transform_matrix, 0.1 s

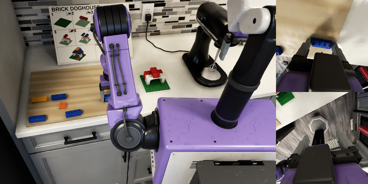R 361 -149 326, 0 0 -100, 0 -100 0, 94. L 438 313 23, 0 0 -100, 21 -98 0, 75. Base. Camera -325 270 795, 72 -7 -69, -4 -100 7
right matrix: 1.000 0.000 0.001 0.361 0.000 -1.000 0.000 -0.149 0.001 0.000 -1.000 0.326; gripper: 0.094
left matrix: 0.978 0.210 0.001 0.438 0.210 -0.978 0.005 0.313 0.002 -0.004 -1.000 0.023; gripper: 0.075
base: 0.000 0.000 0.000

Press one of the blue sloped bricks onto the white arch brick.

left matrix: 0.978 0.210 -0.007 0.438 0.210 -0.978 0.001 0.313 -0.006 -0.003 -1.000 0.023; gripper: 0.035
